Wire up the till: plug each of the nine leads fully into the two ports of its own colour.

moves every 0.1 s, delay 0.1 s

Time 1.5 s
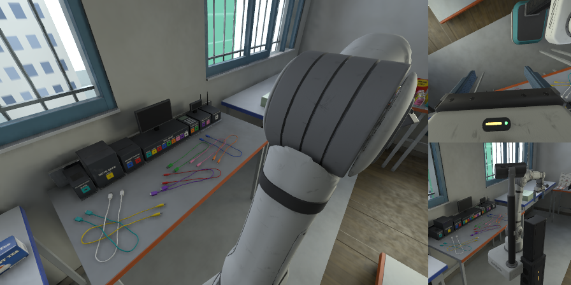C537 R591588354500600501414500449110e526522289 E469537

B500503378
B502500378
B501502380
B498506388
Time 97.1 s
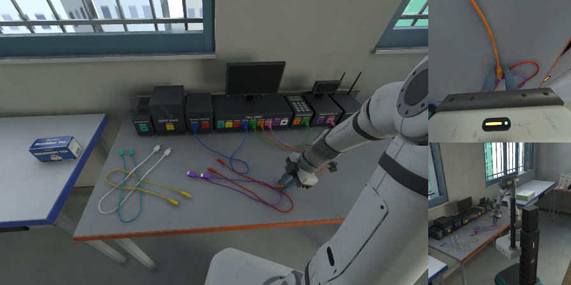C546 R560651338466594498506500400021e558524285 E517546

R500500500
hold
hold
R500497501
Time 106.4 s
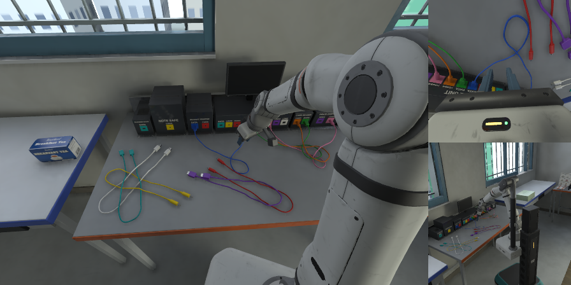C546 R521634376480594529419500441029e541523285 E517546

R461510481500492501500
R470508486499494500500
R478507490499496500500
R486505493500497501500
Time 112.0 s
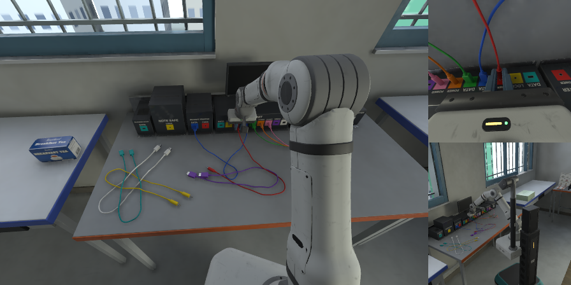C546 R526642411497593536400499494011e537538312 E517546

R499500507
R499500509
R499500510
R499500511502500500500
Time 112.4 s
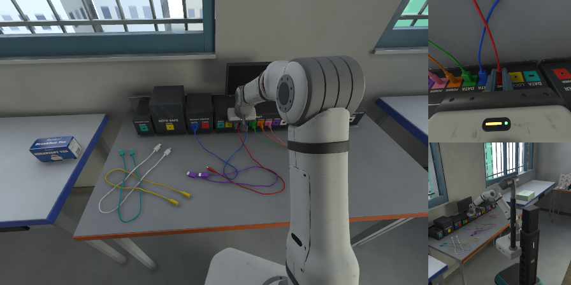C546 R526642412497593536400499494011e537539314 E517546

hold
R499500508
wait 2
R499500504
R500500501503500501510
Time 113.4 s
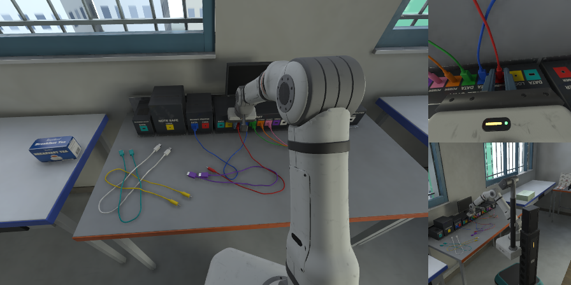C546 R526642412496593537400499494021e537539313 E517546

hold
hold
R500492498499500499500
R499484494
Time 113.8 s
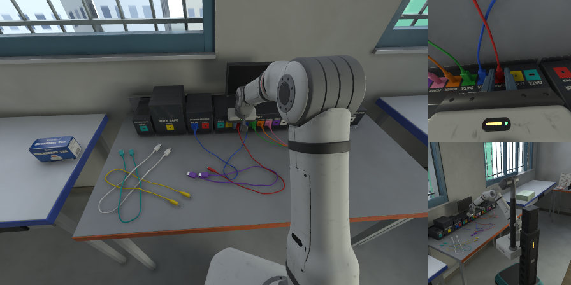C546 R526642412497593537400499494021e537538312 E517546

R496473484498497499500
R491469473498493500504
R481474460498483500500
R471487449499473500507
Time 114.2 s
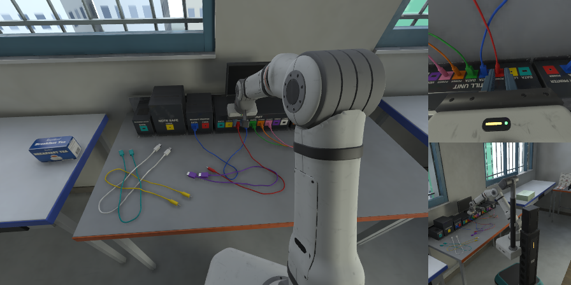C546 R522631402493594534402499483024e537531302 E517546

R466498444500469500500
R465503442500469500500
R466509443499469500500
R468513445499471500500
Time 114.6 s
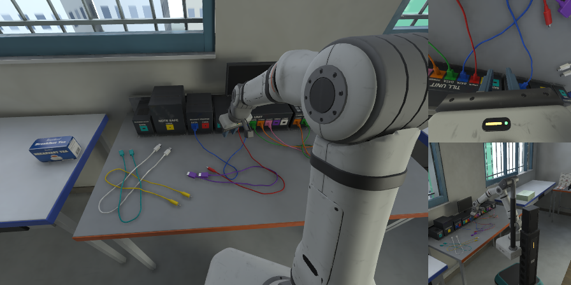C546 R509631381482594530415500447028e536524287 E517546

R473515453500475500500
R478513462500480500500
R484510472499485500500
R488508479499489500500
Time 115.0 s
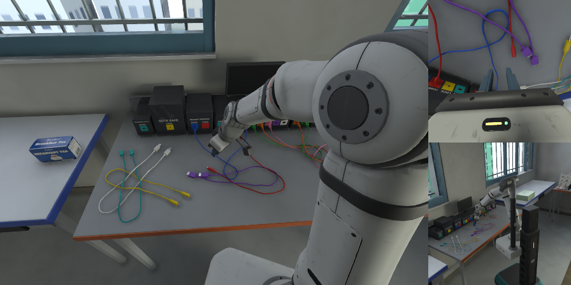C546 R499636363473594522437501422028e535523282 E517546

R492505486499492500500
R495503491500495501500
R497501495
R499500497500499500500
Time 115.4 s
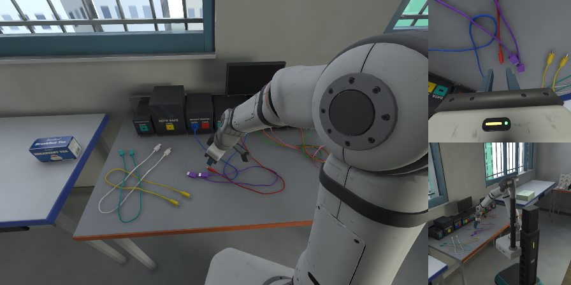C546 R496638358471594519445500416028e534522281 E517546

hold
hold
R492500498500498500504
R483500494500496500509
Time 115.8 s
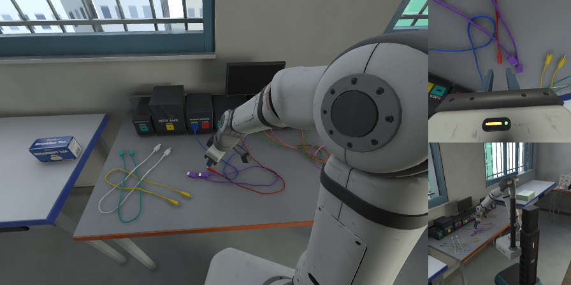C546 R495638358471594519446500416028e534522281 E517546

R472500490500494501500
R466500488500493501500
R468500489500493500500
R475500491500494500500
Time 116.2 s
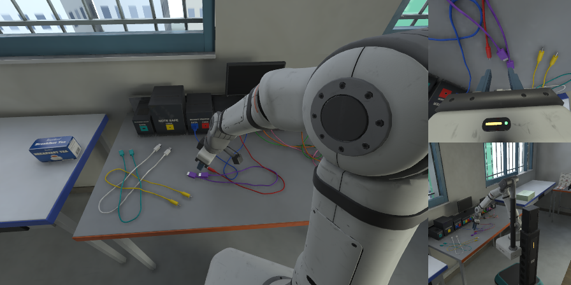C546 R484638353469594516454500411037e530523281 E517546

R484500494
R490500496500498501500
R494500498
R497499499500499500500
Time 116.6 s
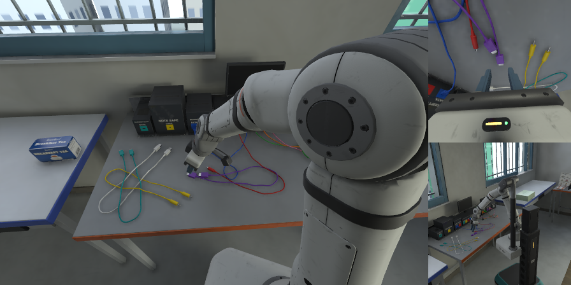C546 R477638351468594515458500409037e529523281 E517546

hold
R500500500
hold
hold
R501504500500499500500
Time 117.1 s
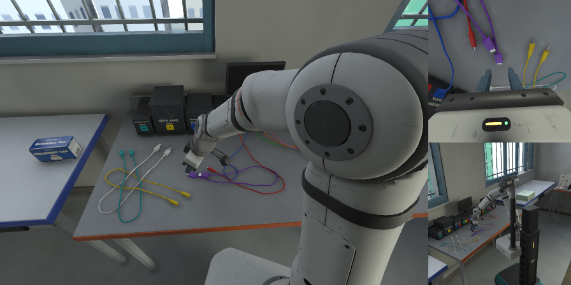C546 R477638351468594515458500409037e528523281 E517546

R502509500500498500500
R503517500499496500500
R503523499499496500500
R503524499500497500500
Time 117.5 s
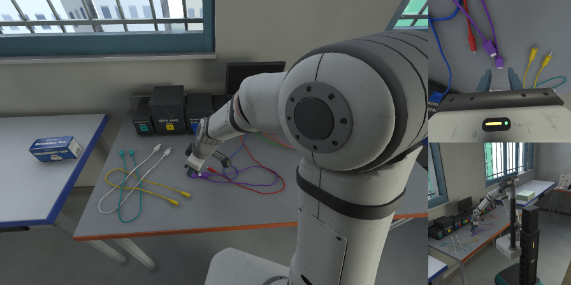C546 R478645351467594512462499407037e527525285 E517546

R501521499
R501515499
R500509500
R500504500
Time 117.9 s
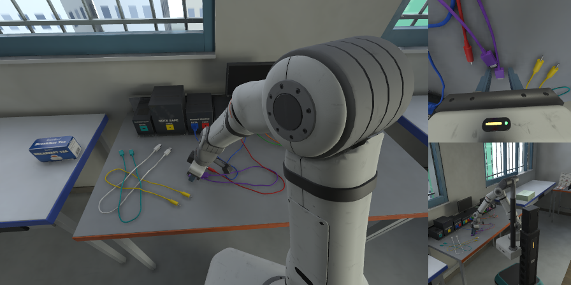C546 R478651351467594513463500407037e525527289 E517546

R500501500
hold
R500501500500500500463
hold
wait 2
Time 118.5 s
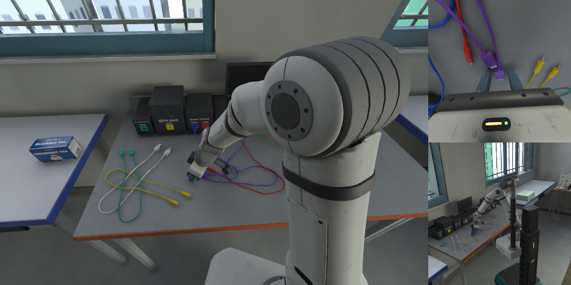C546 R478651351467594513463500407027e525527289 E517546

hold
hold
hold
hold
R500493500
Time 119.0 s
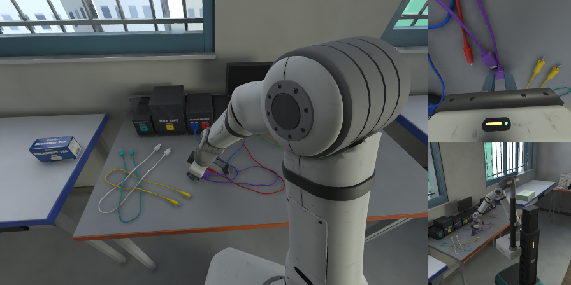C546 R478651351467594513463500407020e525527289 E517546

R501484500499501500500
R509469502500502500500
R520461504500505500500
R539468507500513500500
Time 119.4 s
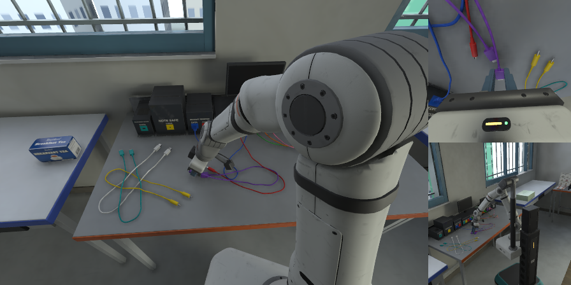C546 R484639352468593515458500409020e530523282 E517546

R555482510499520500500
R565492512499523500500
R568494513500523499500
R567495515500522499500
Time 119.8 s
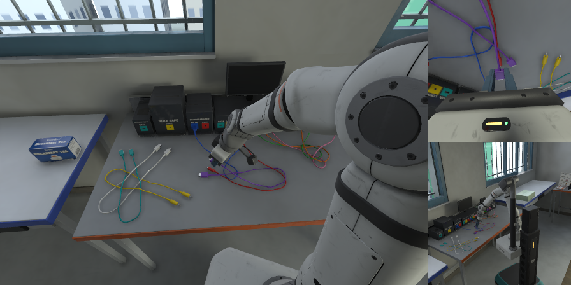C546 R507635356472593522435499424020e539520275 E517546

R566496519500522499500
R565499524500522499500
R564500529500521499500
R561502535500520499500
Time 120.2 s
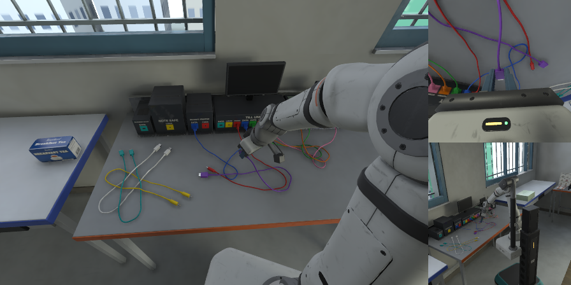C546 R533634365480594529415499447020e544521277 E517546

R558503539500520499500
R555505542500519499500
R552506545500519499500
R550507547500518499500
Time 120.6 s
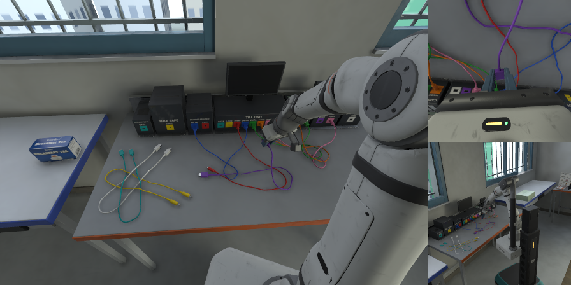C546 R556635382489594533404499472020e550525290 E517546

R547507546501517499500
R538508540501515500500
R527510534501512500500
R515512527
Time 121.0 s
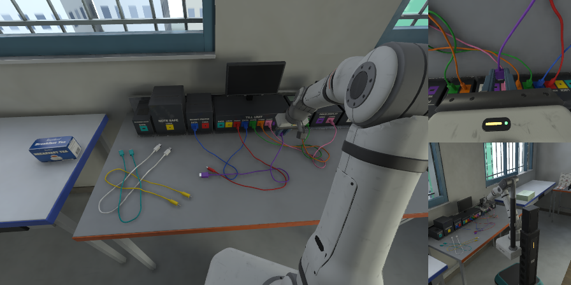C546 R572638398496594534400499492020e556533303 E517546

R507512521
R502509514
R500506509500500500500
R499503505
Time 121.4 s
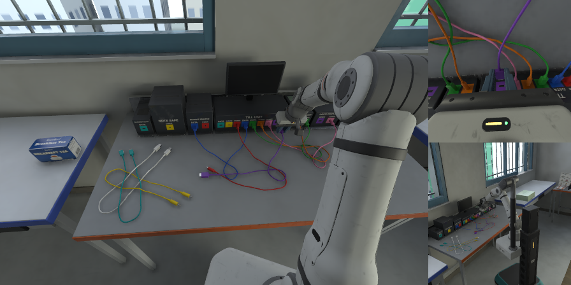C546 R574642405497594534400499494020e558537309 E517546

R500501502
R500501500
hold
hold
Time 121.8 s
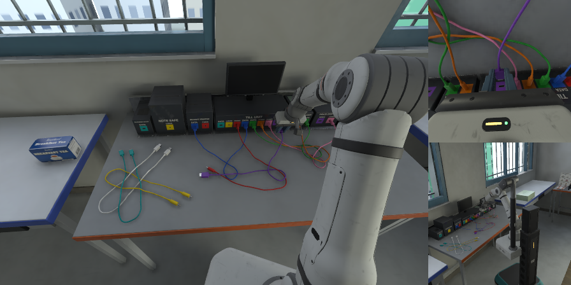C546 R574643405497594534400499494020e558537310 E517546

hold
R499498504501501500500
R498497508
R498498511502500499500
R499500512503500500500
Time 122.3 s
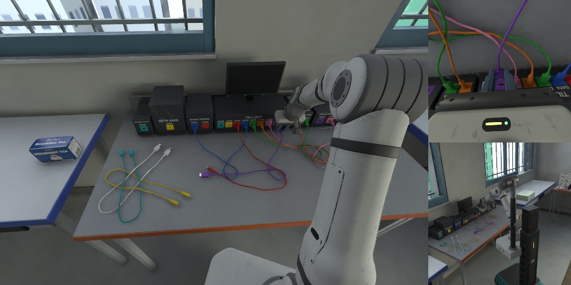C546 R573642408498593536400500495020e558538311 E517546

R499500511
R500500509501500500500
R500500508
R499500507
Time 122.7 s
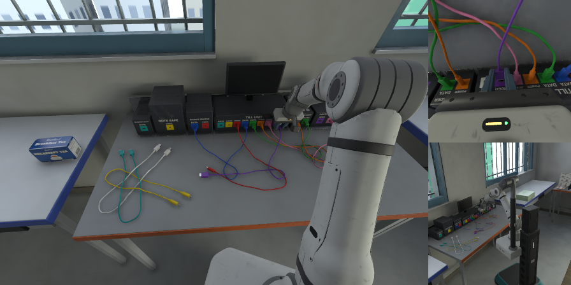C546 R573642412498593538400500495020e558540313 E517546

R499499506
R499500506
R499500507
R499500508
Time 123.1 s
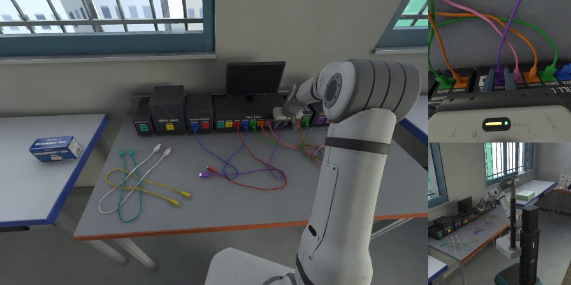C546 R573642414498593537400500495020e558541315 E517546

R499500510
R499500511
R499500509
hold
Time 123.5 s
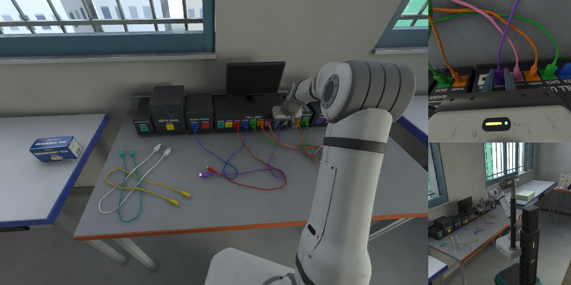C546 R573642415498593536400500495020e558542316 E517546

hold
R500500504
R500499501503499500510
R500499500
hold
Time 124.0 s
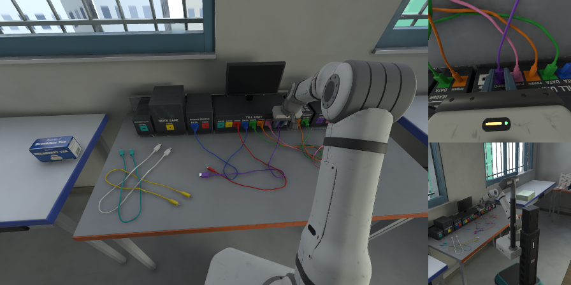C546 R573642415498593537400500495022e558541315 E517546

hold
hold
hold
R500493497499500500500
R499484494
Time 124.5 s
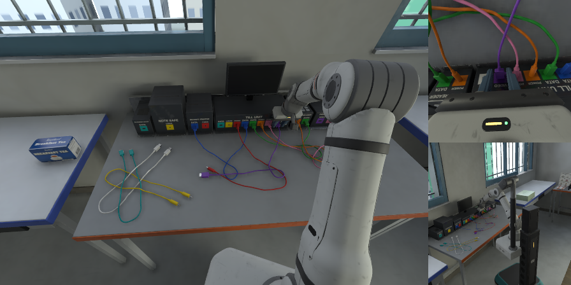C546 R573642415498593538400500494030e558541314 E517546

R493473487498498500500
R483468478498494500503
R468476470498485500500
R455487466499475500504
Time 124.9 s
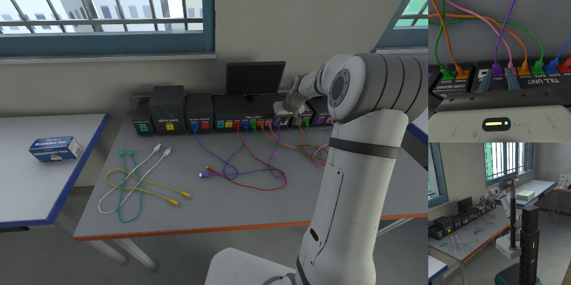C546 R568631408495593536401500488032e554534305 E517546

R446496464499470500500
R443498462500470500503
R442499460500470500500
R443499460500469500500
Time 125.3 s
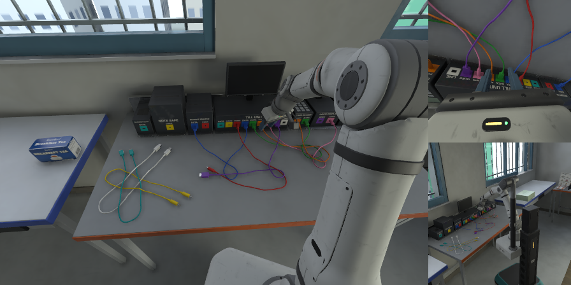C546 R546629393483594531414500450037e548527294 E517546

R443501460499470501500
R443503460499471501500
R443506460500471500500
R444508460500471500500
